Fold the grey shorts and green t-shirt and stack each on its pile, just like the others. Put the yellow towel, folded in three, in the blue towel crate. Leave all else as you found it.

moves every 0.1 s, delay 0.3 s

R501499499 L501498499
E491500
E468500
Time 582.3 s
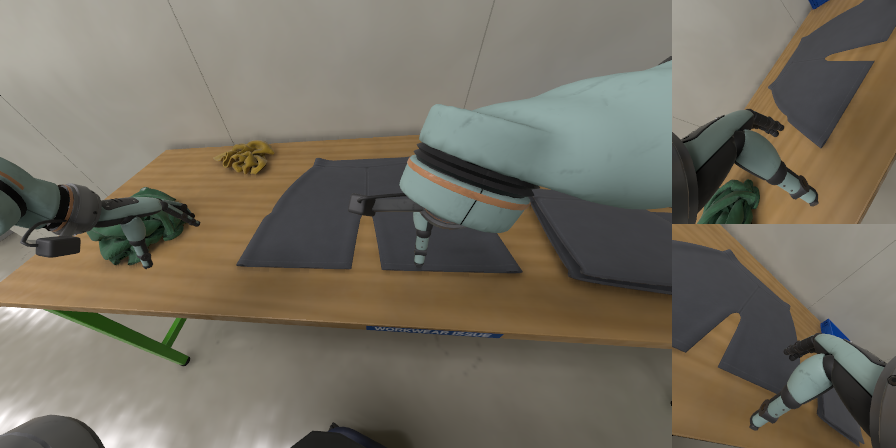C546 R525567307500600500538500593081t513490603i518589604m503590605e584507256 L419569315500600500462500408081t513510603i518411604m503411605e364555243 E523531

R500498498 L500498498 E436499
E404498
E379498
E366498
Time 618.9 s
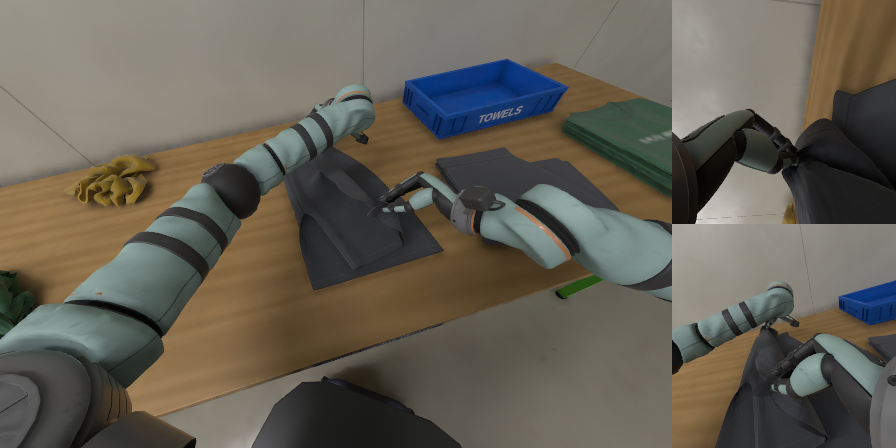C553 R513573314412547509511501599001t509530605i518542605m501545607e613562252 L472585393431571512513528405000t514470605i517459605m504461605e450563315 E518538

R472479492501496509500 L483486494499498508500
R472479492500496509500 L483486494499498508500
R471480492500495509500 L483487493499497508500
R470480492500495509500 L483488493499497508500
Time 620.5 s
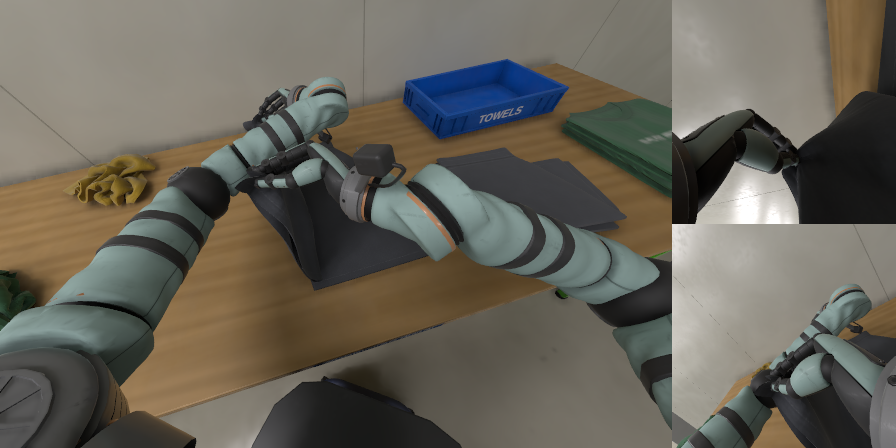C553 R473546305401510490490501600000t509530605i518541605m501545606e583573271 L449569386409543500513528405000t514470605i517459605m504461605e437564315 E518538

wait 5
R505502499 L504500499
R510505500 L507502500500500499500
R513507500 L509504501500501498500
R514509501501501500500 L510504501500501498500e509495501
R516511502 L511505501500501498500
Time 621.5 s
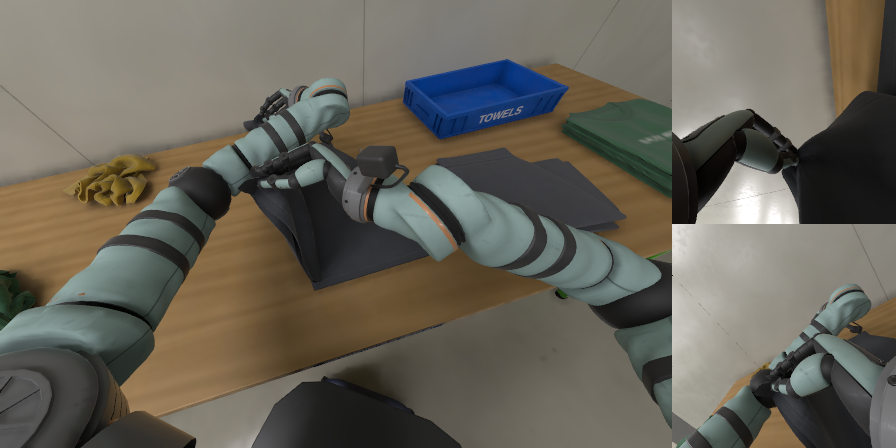C553 R473547305401509490490501600000t509530605i518541605m501545606e584574271 L450569387409542500513528405000t514470605i517459605m504461605e437564315 E518538

R517512502500501499500 L512506501500501497500
R519514503500501498500 L513507501500501497500
R520515503 L513507501500501497500
R520515503501501499500e518501486 L514507502500501496500
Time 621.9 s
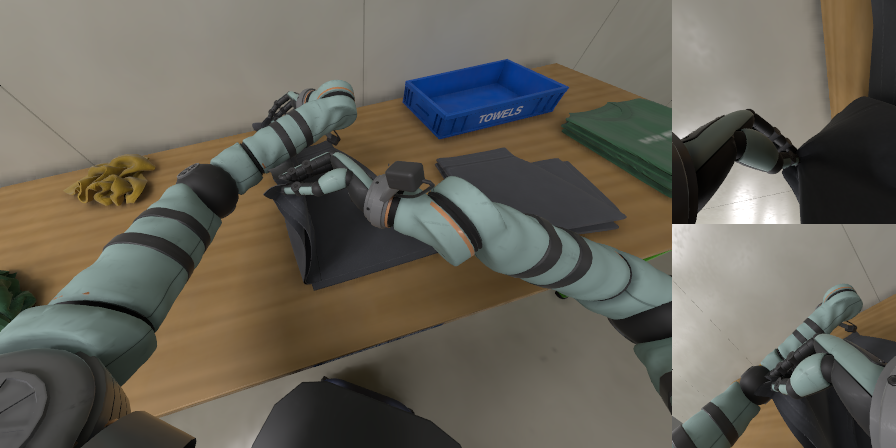C553 R480552306401510492492500600000t509530605i518541605m501545606e589576267 L455572388411545501513527404000t514470605i517459605m504461605e441563315 E518538

R519516503e517500487 L513508502500501497500
R519516503500501499500 L512508501501501497500
R519516504500502499500 L511508501501501497500
R518516504501501498500 L511508501500501497500
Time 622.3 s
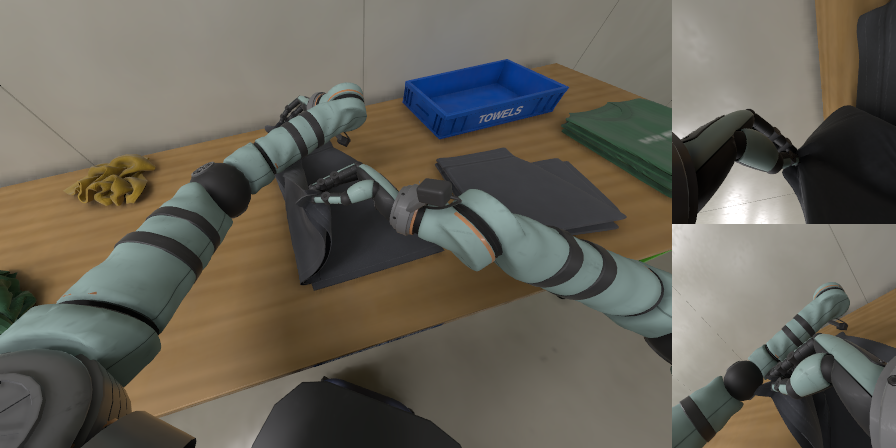C553 R488559308401512493493500600000t509530605i518541605m501545606e597578261 L460576389413549502513526404000t514470605i517459605m504461605e446563315 E518538

R517517503500501498500 L511508501500502496500t503468484
R517517503500501497500 L511508501500502496500
R517517503500501496500 L510508500500501496500
R517517503500501496500 L509508500500501496500
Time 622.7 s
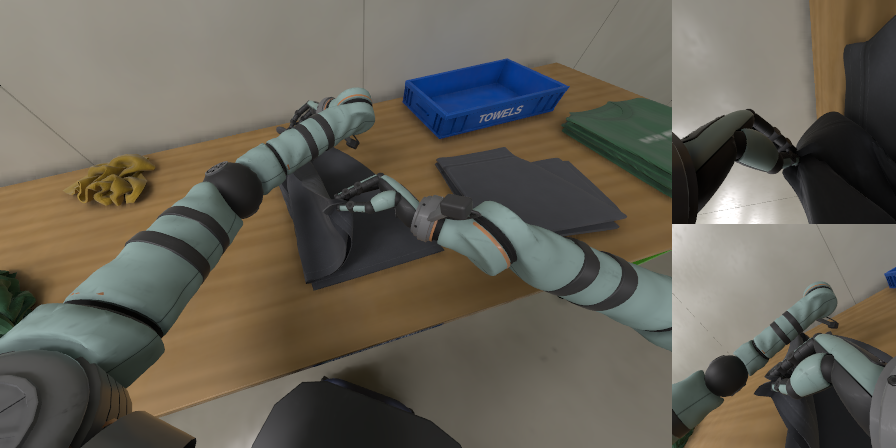C553 R497567311401514495495500600000t509530605i518541605m501545606e604578255 L466581391416554503513526404000t514470605i517459605m504461605e452563315 E518538

R517518503500501496500 L508509501500501496500
R516518503500501496500 L509509501500501496500
R515518503500501496500 L508508500500501496500
R514517502500500496500 L508507500500501496500
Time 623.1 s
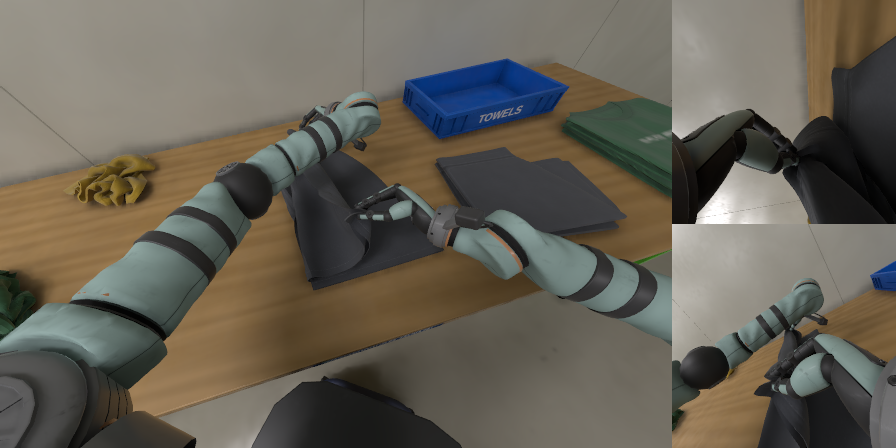C553 R504575312402518497496500600000t508530605i518541605m501545606e609576250 L470585392419558504513525404000t514470605i517459605m504461605e456562314 E518538

R513515502500500496500 L506507500501501497500
R512513502501501497500 L505507499501501497500
R509512502501501497500 L504506499500501497500
R508511501500501497500 L503504499500501498500
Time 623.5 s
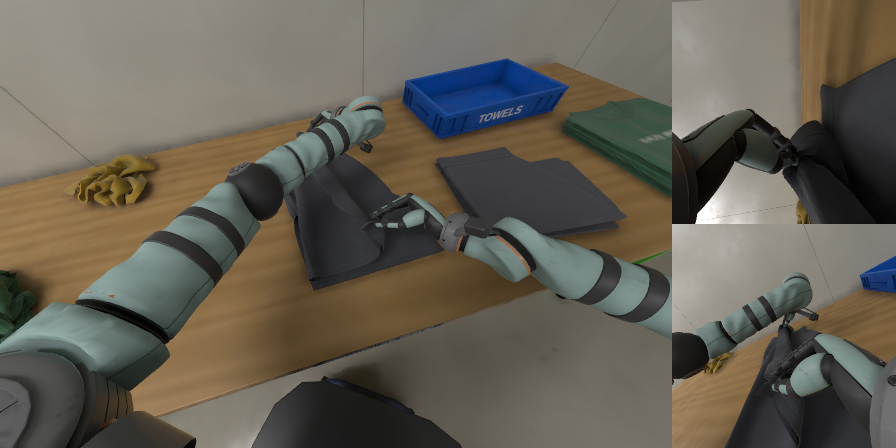C553 R512585314403524498498500600000t508530605i518541605m501545606e613573247 L475590394422563505513524404000t514470605i517459605m504461605e461562313 E518538

R506508500 L502503498500501498500
R502503500500500499500
R500500499
hold
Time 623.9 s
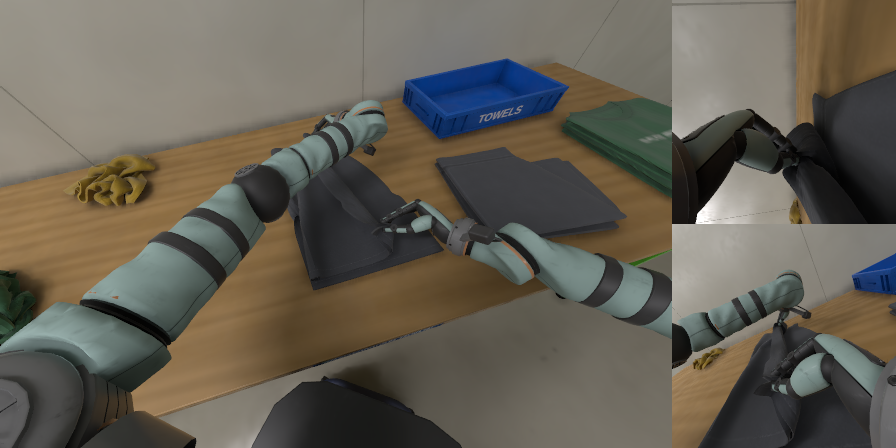C553 R517591316404528499499500600000t508530605i518541605m501545606e614571246 L477594394425566507513524404000t514470605i517459605m504461605e464563312 E518538

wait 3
R498498499 L498499497
R497498499 L497499496
L497498497
hold
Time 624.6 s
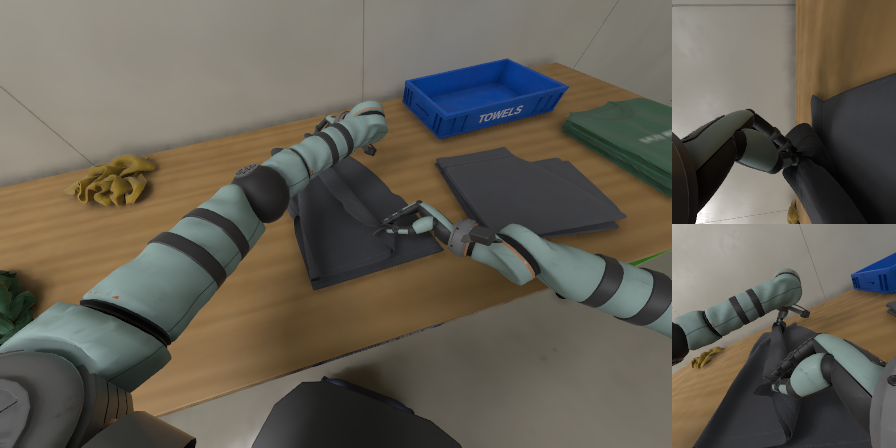C553 R517592316404529499499500600000t508530605i518541605m501545606e615571245 L477594394425566507512524404000t514470605i517459605m504461605e463563312 E518538

hold
hold
hold
R502499499500500499500 L500499498500500499500
R506499500500501497500 L502500498501500498500
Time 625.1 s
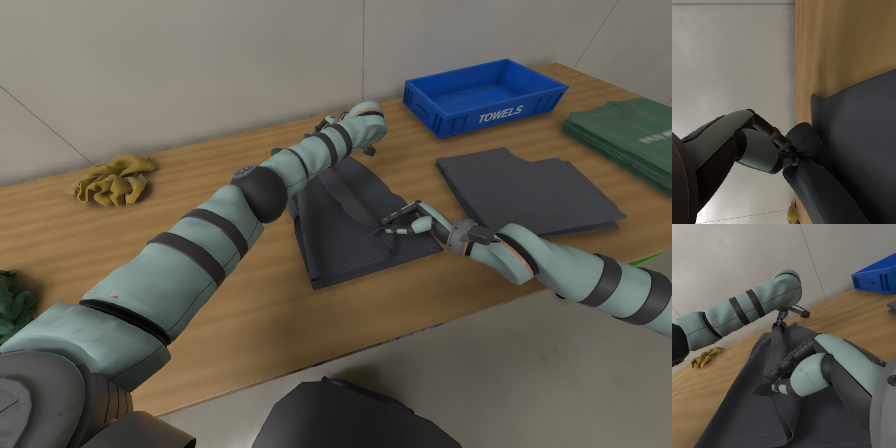C553 R517591316404529499499500600000t508530605i518541605m501545606e615571246 L477594394425566507512524404000t514470605i517459605m504461605e463563312 E518538

R510501501500502495500 L504500498501501496500
R511502500500502494500 L505501498501501495500
R510502500500501494500 L504502499502501495500
R510503500500501493500 L504502499502501495500
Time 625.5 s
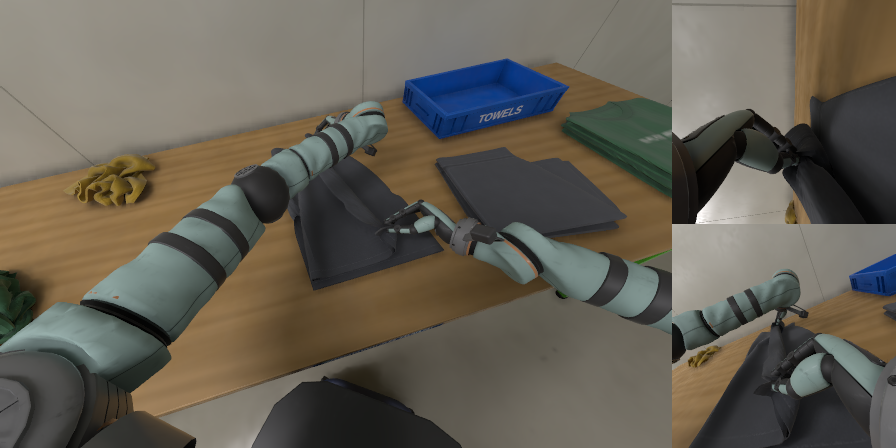C553 R519592316405532500500500600000t508530605i518541605m501545606e615570245 L478595394427568508513524404000t514470605i517459605m504461605e463563312 E518538

R508504500500501492500 L503503498501501495500
R506505500500501491500 L503504498501502494500
R505506500499501491500 L502504498501502494500
R504506499499501491500 L501504498501501494500
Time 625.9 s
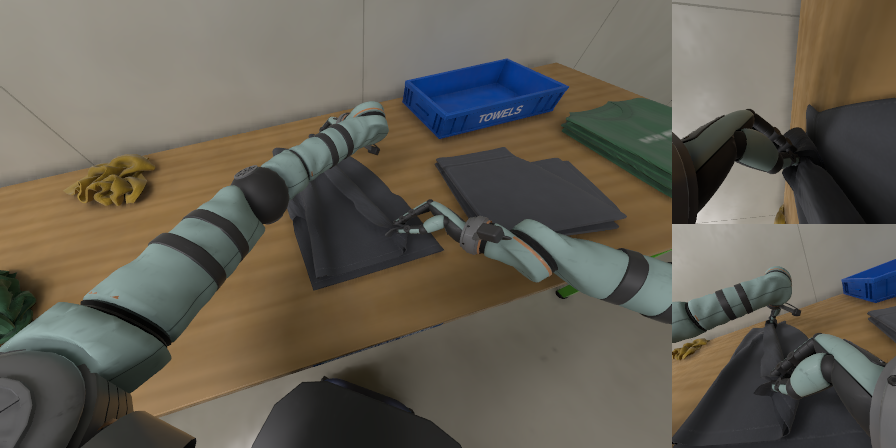C553 R524594317409541502502500600000t508530605i518541605m501545606e617565244 L481597395432573510513526404000t514470605i517459605m504461605e463564312 E518538

R503505499500501493500 L500504498501501495500
R502504499500501495500e498494504 L500503498501501496500
R501502499500500497500
R500499499500500498500
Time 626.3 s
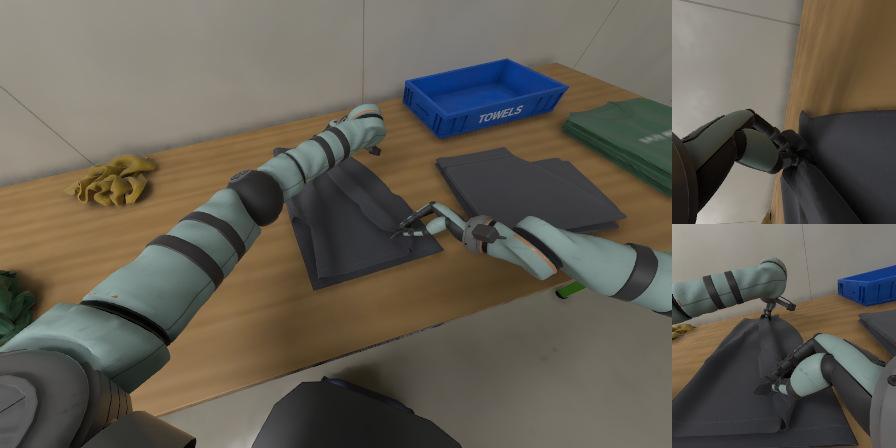C553 R527598317415553503504500600000t508530605i518541605m501545606e618561245 L482599395439578513513526404000t514470605i517459605m504461605e460565312 E518538

hold
hold
hold
hold
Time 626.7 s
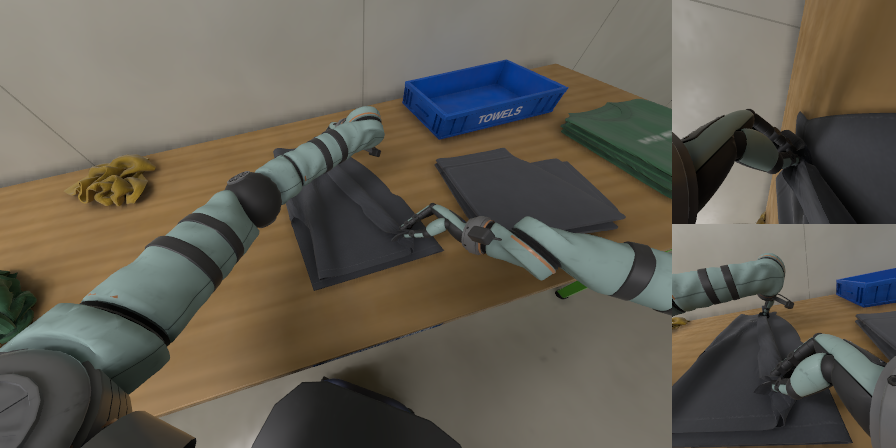C553 R527599318417556503504500600000t508530605i518541605m501545606e618559246 L483601395441580513513526404000t514470605i517459605m504461605e459566313 E518538

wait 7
R499499498t507526488i497484492m503491495 Lt502473488i499514493m500504497
Rt505507496i499502499m502503498 Lt500492496i500495500m499490500
Rt504487500i500521501m502518499 Lt499513500i501479501m499476502
Rt504480500i500526500m501522499 Lt499521500i500477501m499474501
Rt503477500i499524499m502520499 Lt499524500i500482499m500480500
Rt501487500i499512499m501510500 Lt500513500i500488499
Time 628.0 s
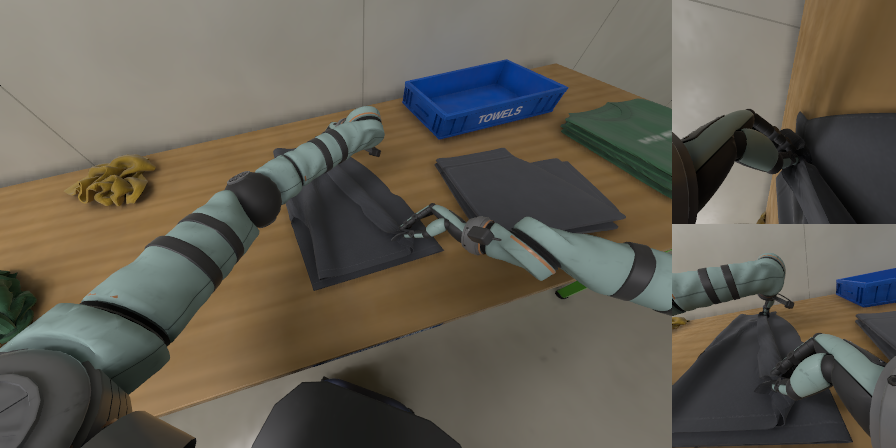C553 R527599318417556503504500600003t509531604i518544605m502548606e618559246 L483601395441580513513526404000t514468604i517455606m504456604e459566313 E518538

Rt500496500m501503500 Lt500507499i500494499
Li500497500
Rm500499500
Ri500499500 Lt500502500
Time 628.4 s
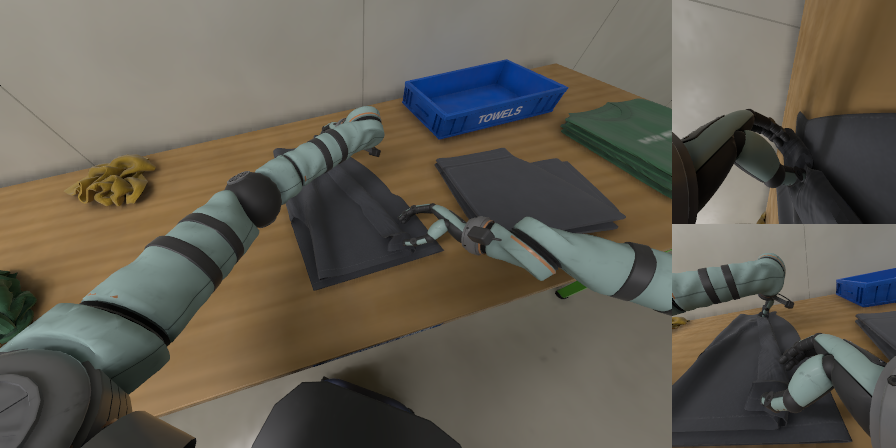C553 R527599318417556503504500600046t513510604i517568605m504569605e618559246 L483601395441580513513526404044t513489604i518433605m504433605e459566313 E518538

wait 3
Lt501500500
Lt501499501
hold
Lt500499501
Lt500499500
Lt500499500
Lt500497500i500503500m500501500
Lt500493499i500506500m500503500
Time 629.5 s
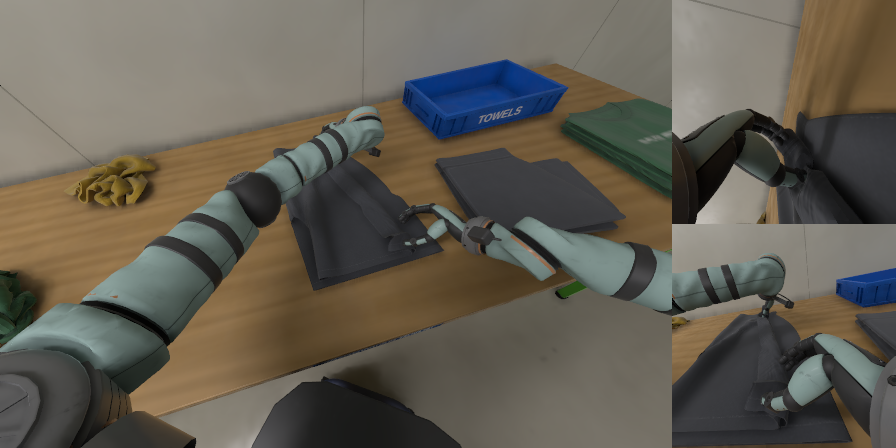C553 R527599318417556503504500600045t513510604i517568605m504568605e618559246 L483601395441580513513526404045t513490605i518432605m504432605e459566313 E518538

hold
Lt500496500m500503500
Lt500499500i500502500m500503500
Lm500503500
R502497499 L500496498
